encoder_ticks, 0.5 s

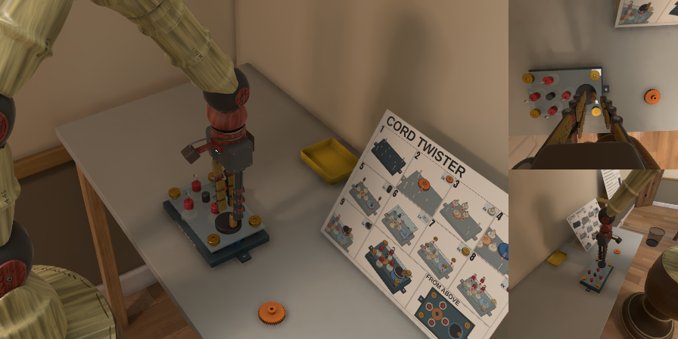R joints -18 10 31 105 0 33 15, 495 150 117, 1 0 -100, 5 -100 0, 30. Torso joints 244. Base. Camera 42 -740 1034, 38 67 -64, 87 -50 -1
1844,2159,2405,3244,2046,2423,2222,30,244,0,0,2048

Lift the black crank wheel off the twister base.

1845,2186,2424,3236,2045,2383,2222,30,244,0,0,2048
